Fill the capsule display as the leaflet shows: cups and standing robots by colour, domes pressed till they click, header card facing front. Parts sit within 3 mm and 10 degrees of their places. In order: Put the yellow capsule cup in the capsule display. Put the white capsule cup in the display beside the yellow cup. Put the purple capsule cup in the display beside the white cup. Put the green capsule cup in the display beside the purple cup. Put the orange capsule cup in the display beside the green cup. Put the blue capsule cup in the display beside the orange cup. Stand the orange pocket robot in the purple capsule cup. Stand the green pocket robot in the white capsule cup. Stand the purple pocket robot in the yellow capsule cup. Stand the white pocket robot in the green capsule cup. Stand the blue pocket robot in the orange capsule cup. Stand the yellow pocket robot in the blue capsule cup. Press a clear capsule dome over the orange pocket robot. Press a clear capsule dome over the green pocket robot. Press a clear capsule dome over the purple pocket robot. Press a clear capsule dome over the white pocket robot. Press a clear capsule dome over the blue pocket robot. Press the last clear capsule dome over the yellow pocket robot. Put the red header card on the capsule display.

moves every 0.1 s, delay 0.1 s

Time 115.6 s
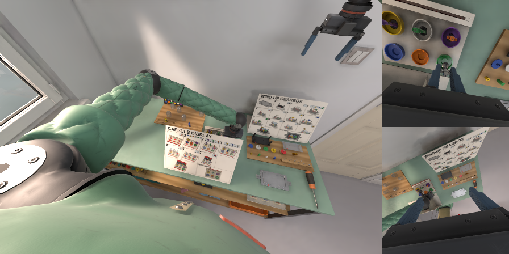C552 R630562391500600500593500463110e673522272 L563690368500600500598500479022e446588385 E522552

hold
hold
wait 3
L497499500
hold
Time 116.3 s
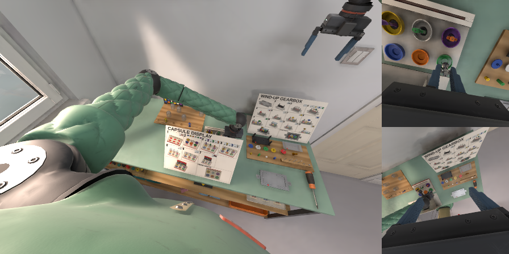C552 R630562391500600500593500463110e673522272 L562690368500600500598500479022e446588385 E522552

hold
hold
L498501499
L498503499
L498506499
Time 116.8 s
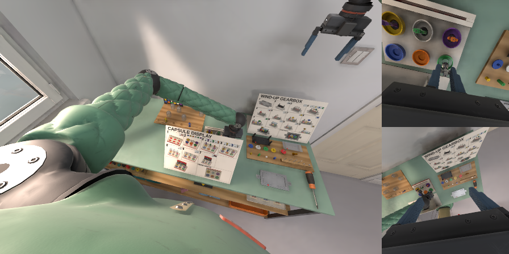C552 R630562391500600500593500463110e673522272 L562691368500600500598500479022e446588385 E522552

L499508499
L499510499
L499510499e508505498
L499507499e508504498
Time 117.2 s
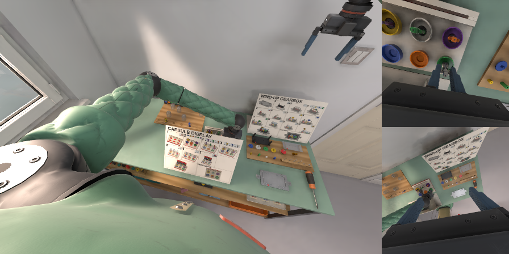C552 R630562391500600500593500463110e673522272 L562695368500600500598500479022e446590384 E522552

L499503500
L498502499
hold
hold
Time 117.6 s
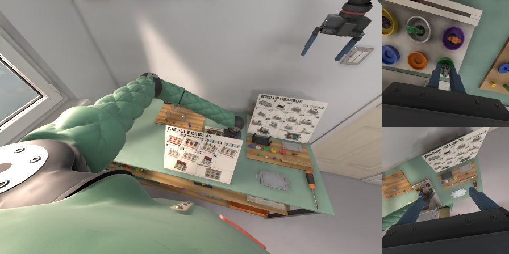C552 R630562391500600500593500463110e673522272 L562697368500600500598500479022e447591384 E522552

L499499499500500500515
hold
hold
hold
L498496500
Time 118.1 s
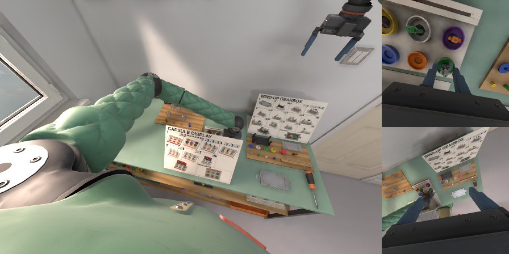C552 R630562391500600500593500463110e673522272 L562698368500600500598500479037e447591384 E522552

L498492500
L499484500
L499476499
L496471502
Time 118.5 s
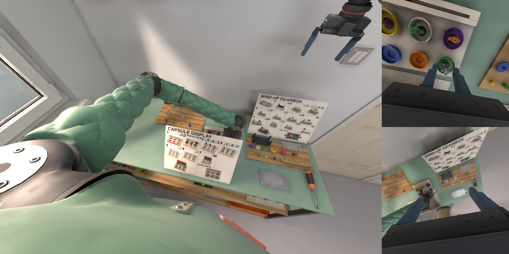C552 R630562391500600500593500463110e673522272 L562695368500600500598500479037e446590385 E522552

L491472508e494485505
L486478514
L478486520
L469495524
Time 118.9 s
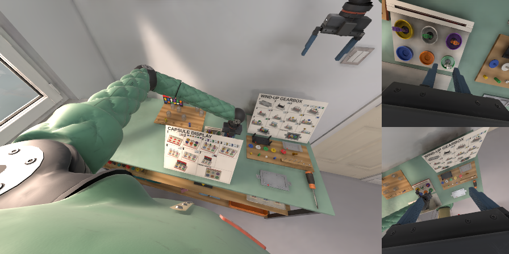C552 R630562391500600500593500463110e673522272 L558683373500600500598500479037e438582387 E522552

L462504527500501500500e471497499
L455507530e467497498
L452505529e463498496
L451504527e464497495
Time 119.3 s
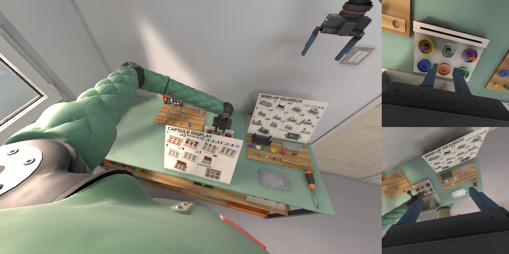C552 R630562391500600500593500463110e673522272 L542684385500600500597500478037e422579386 E522552

L449504528500501500500e464496494
L451503527e466497493
L451503527e467497492
L451503527e470496492
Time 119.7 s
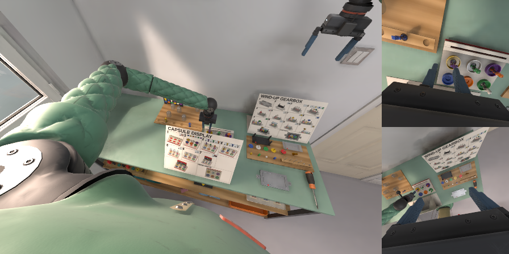C552 R630562391500600500593500463110e674522271 L523686395500600500597500477037e409577384 E522552

L452503526
L458501523501501500500
L465501519
L475501512
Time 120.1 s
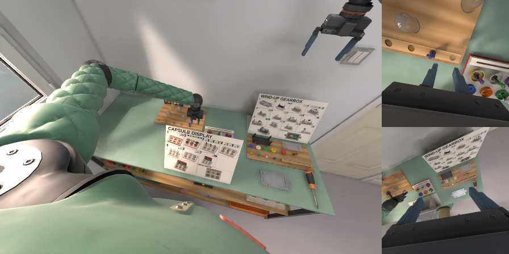C552 R631562391500600500593500463110e674522271 L504688407500600500597500476037e393575379 E522552

L484500508e500500500
L492499504
L498498501
hold
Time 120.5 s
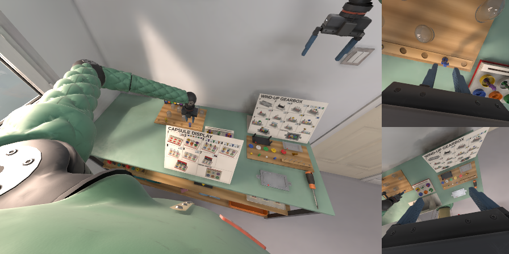C552 R631562391500600500593500463110e674522272 L496689411500600500597500476037e389573377 E522552

hold
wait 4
L501499499
hold
L501499498
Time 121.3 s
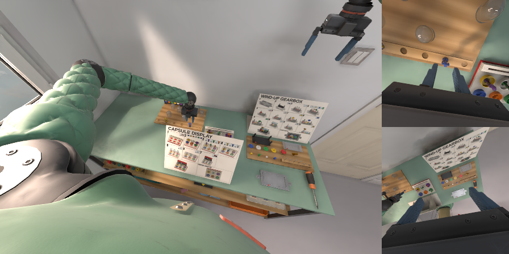C552 R631562391500600500593500463110e674522272 L496689411500600500597500476037e389573377 E522552

hold
hold
L500501499500501500500
L500505499
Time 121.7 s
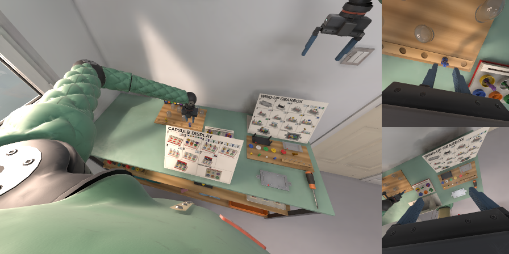C552 R631562391500600500593500463110e674522272 L496689411500600500597500476037e389573377 E522552

L500511499500501500500
L499514499
L499516499
L499515500
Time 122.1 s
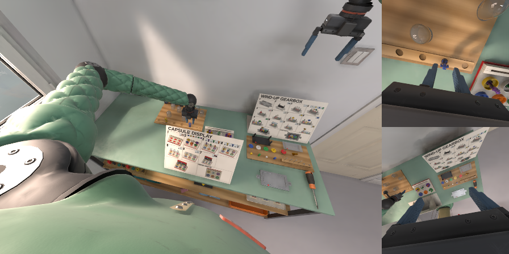C552 R631562391500600500593500463110e674522272 L496693411500600500597500475037e390576377 E522552

L500512499
L500508498
L500503499
hold
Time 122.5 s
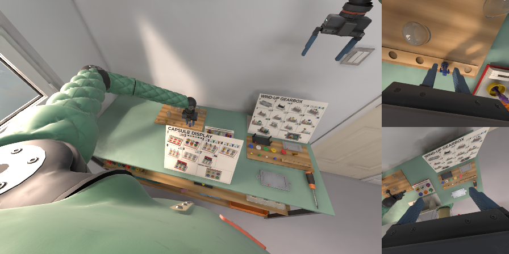C552 R631562391500600500593500463110e674522271 L496699411500600500597500475037e391579377 E522552

hold
L500498499500500501478
hold
L500499499500500500500
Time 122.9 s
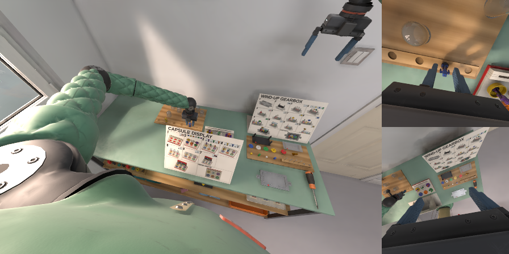C552 R631562391500600500593500463110e674522272 L496700411500600500597500475037e392579377 E522552

hold
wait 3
L499499499500500500490
hold
hold
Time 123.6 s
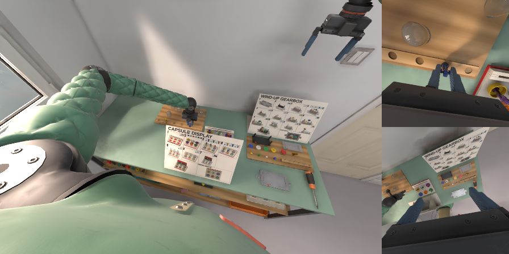C552 R631562391500600500593500463110e674522272 L496700411500600500597500475022e392579377 E522552

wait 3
L500494499
L501488498e505496503
L504481496e506493504
L508477492e508493505
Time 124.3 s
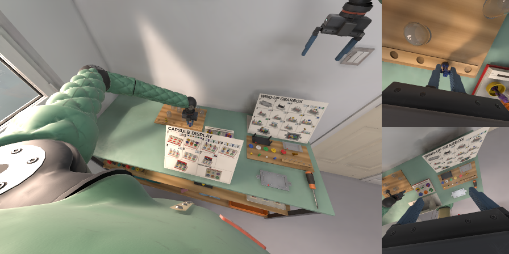C552 R631562391500600500593500463110e674522271 L496698411500600500597500475022e391578377 E522552

L516477486
L524479480500499500500
L533486473
L540492468500499500500e534507511
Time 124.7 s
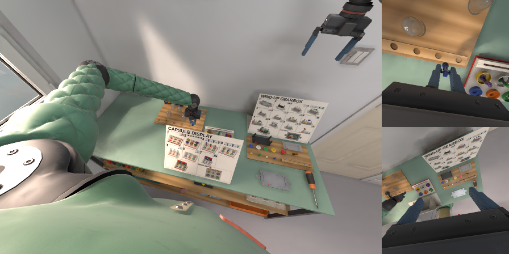C552 R631562391500600500593500463110e674522272 L505688405500600500597500476022e395575380 E522552

L542497465e539509511
L545498463500499500500e542512510
L545498463e544513509
L544499464500499500500e544512508
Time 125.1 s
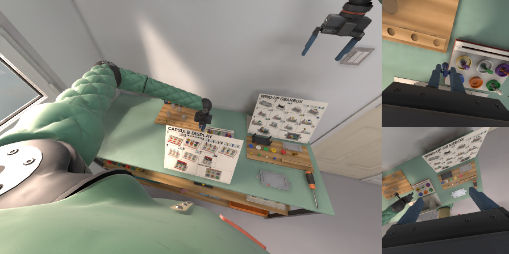C552 R631562391500600500593500463110e674522272 L520687392500600500597500477022e406577383 E522552

L541500466e543512506
L537502468500499499500e541515503
L530504474e535515501
L523505480
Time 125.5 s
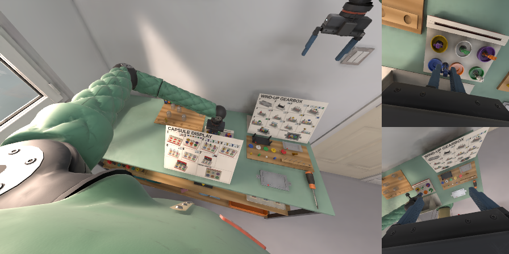C552 R630562391500600500593500463110e673522272 L538688378500600500598500478022e422582385 E522552

L513505488
L506504493
L501502497500499500500
hold
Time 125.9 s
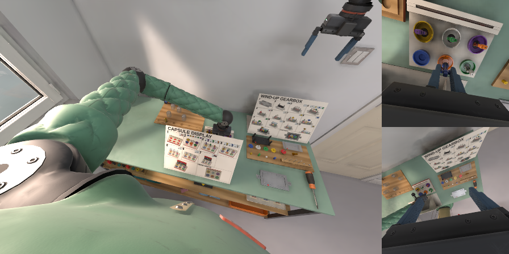C552 R630562391500600500593500463110e673522272 L545690372500600500598500478022e429585385 E522552

L499499500500500500500
hold
hold
hold
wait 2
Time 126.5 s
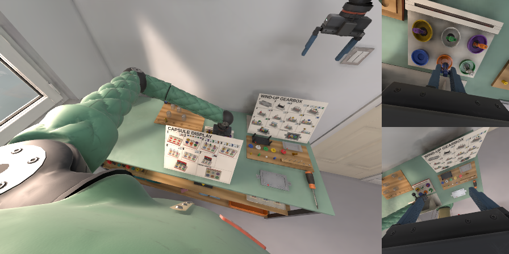C552 R630562391500600500593500463110e673522272 L546691372500600500598500479022e430586385 E522552

hold
L498499500
L497499500
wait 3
L499500499
L499502499
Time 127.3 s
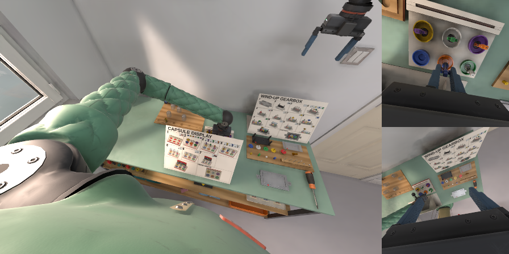C552 R630562391500600500593500463110e673522272 L545691372500600500598500479022e430586385 E522552

L498506499
L498509500
L499510499
L499509499
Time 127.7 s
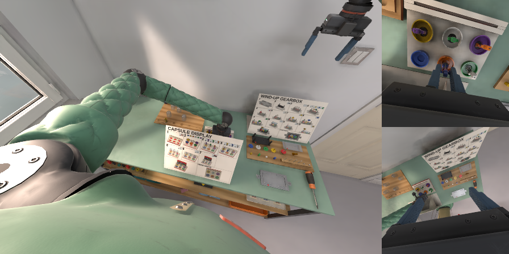C552 R630562391500600500593500463110e673522272 L545694372500600500598500479022e430587385 E522552

L499507499
L499504499
hold
hold
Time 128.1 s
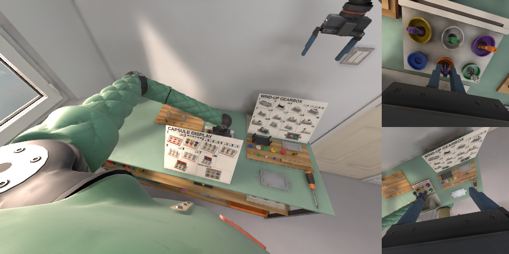C552 R630562391500600500593500463110e673522272 L545697372500600500598500479022e430590384 E522552

hold
L498499500500500500515
Le506499501
hold
hold
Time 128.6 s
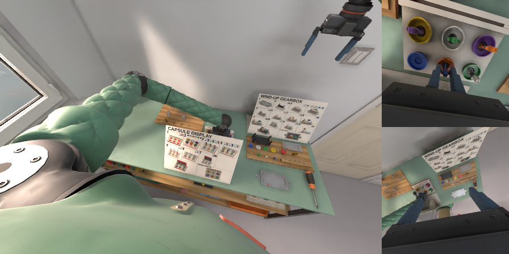C552 R630562391500600500593500463110e673522272 L545697372500600500598500479024e431589385 E522552

hold
hold
L499498499
L499494499
L499488499
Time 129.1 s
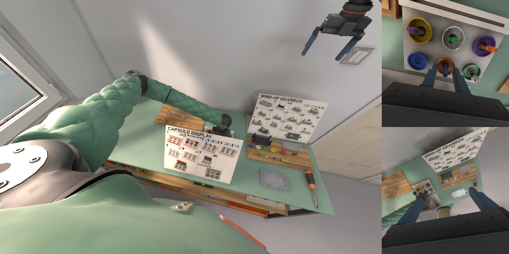C552 R630562391500600500593500463110e673522272 L545697372500600500598500479037e431588385 E522552

L499479500
L498472502
L496469507
L493469515e494482504
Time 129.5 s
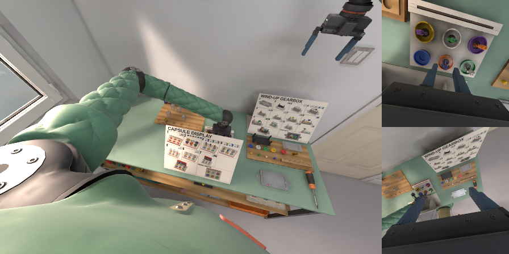C552 R630562391500600500593500463110e673522272 L545686373500600500598500479037e428583386 E522552

L490474523
L487482532
L483492541
L481498546500501500500
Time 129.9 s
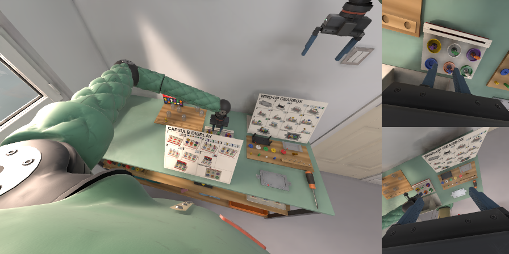C552 R630562391500600500593500463110e673522272 L541679384500600500598500479037e423578387 E522552

L476502544e490497499
L472503540e487497498
L466503533e481500496
L460504525e478501495
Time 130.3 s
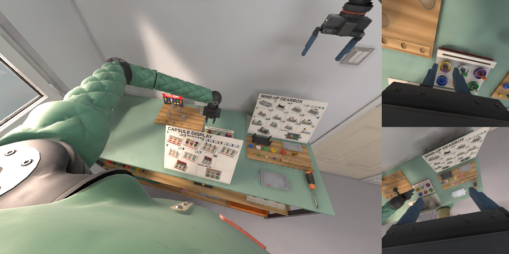C552 R630562391500600500593500463110e673522271 L530680403500600500598500478037e416575385 E522552

L452504520e471499493
L449504515e468499491
L446504511500501500500e466500489
L447504509e467500488
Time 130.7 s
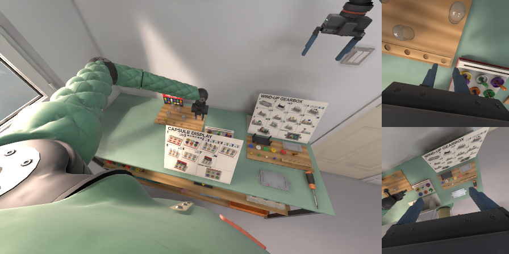C552 R630562391500600500593500463110e674522271 L511682411500600500597500478037e401573382 E522552

L445504510e467498487
L447504509e471500487
L446504510e469499485
L447504509e473499486
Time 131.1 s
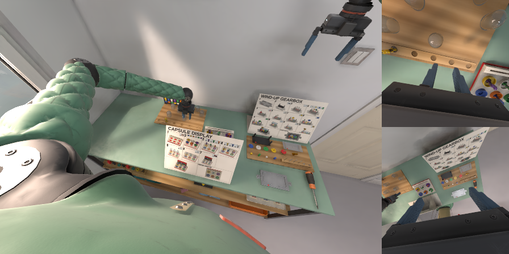C552 R631562391500600500593500463110e674522271 L488685415500600500597500477037e384571375 E522552

L445504510e473498485
L449504509500501500500e475498485
L451503509e480500487
L454503508e482498488
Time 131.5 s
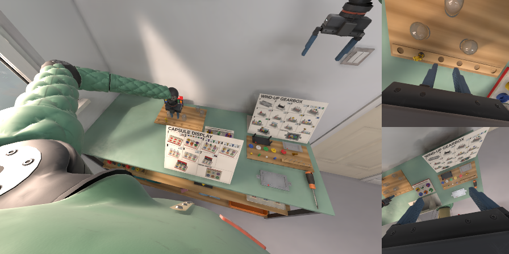C552 R631562391500600500593500463110e674522272 L465687420500600500597500476037e369569367 E522552

L463502506
L471501504
L481500502
L490499501
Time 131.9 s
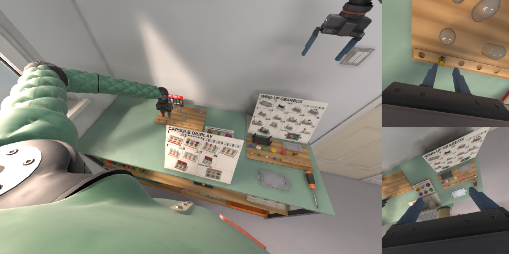C552 R631562391500600500593500463110e674522272 L449689423500600500597500476037e360567360 E522552

L496498500
hold
hold
hold
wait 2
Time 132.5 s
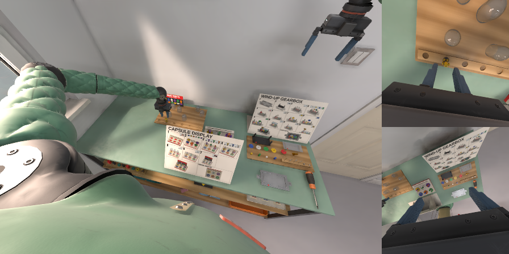C552 R631562391500600500593500463110e674522272 L448689423500600500597500476037e359567360 E522552

hold
L502498498
L503498498
hold
hold
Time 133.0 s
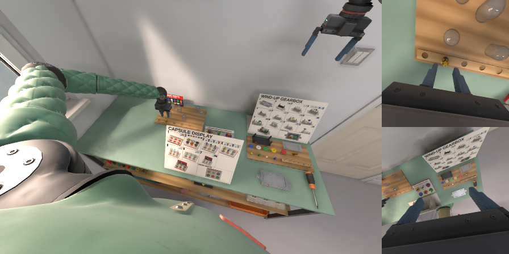C552 R631562391500600500593500463110e674522272 L449688423500600500597500476037e359567360 E522552

hold
L500501498500499500500
L500505498500498500500
L500510499
L500514499
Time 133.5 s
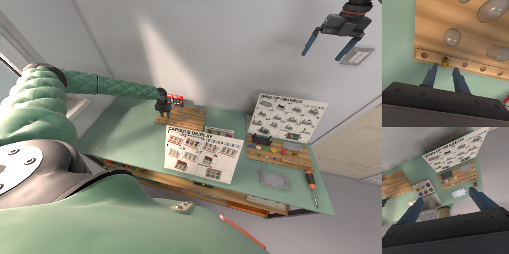C552 R631562391500600500593500463110e674522272 L448690423500600500598500478037e359568360 E522552

L501516499
L501516499
L500512498e513508508
L500507499e511504507
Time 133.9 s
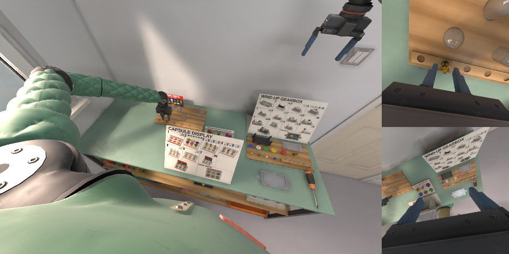C552 R631562391500600500593500463110e674522272 L449698423500600499597500478037e362572361 E522552

L500502499
hold
hold
L501498499501500500478
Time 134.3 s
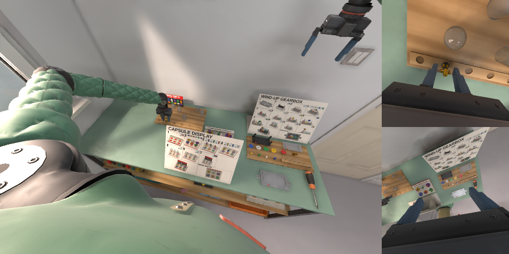C552 R631562391500600500593500463110e674522272 L448700423500600500598500478037e363572362 E522552

hold
L500498499
hold
hold
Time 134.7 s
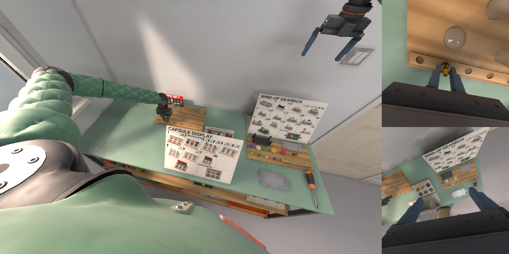C552 R631562391500600500593500463110e674522272 L448700423500600500598500478023e363572362 E522552

hold
L501493499500500500490
L501488498
L504483496
L507480494
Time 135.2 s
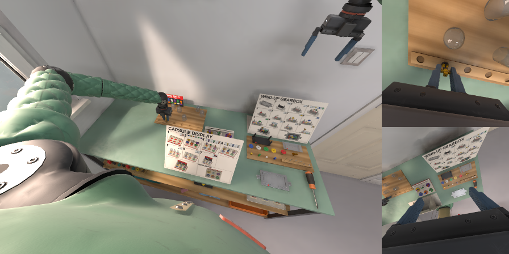C552 R631562391500600500593500463110e674522272 L449698423500600500597500478022e362571361 E522552

L515478490
L523479485
L533483480e517499513
L540489476e522502516
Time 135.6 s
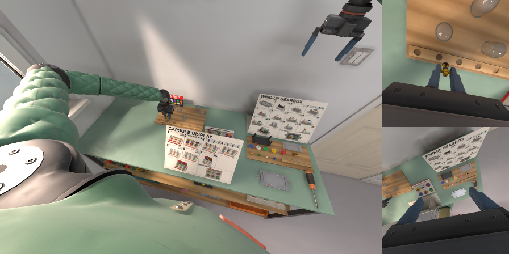C552 R631562391500600500593500463110e674522272 L457689418500600500598500478022e363569363 E522552

L544495473e527507518
L548498471e532509520
L549498470
L548498470
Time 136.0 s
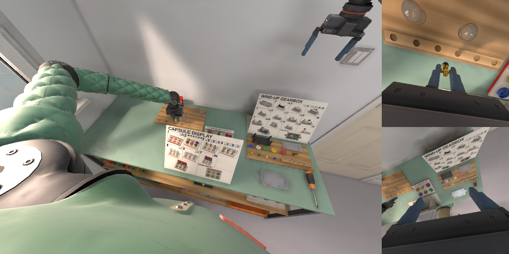C552 R631562391500600500593500463110e674522272 L473687409500600500598500478022e369570367 E522552

L546498470
L548498470e540511519
L549498470e543511519
L548498471500499500500e544512517
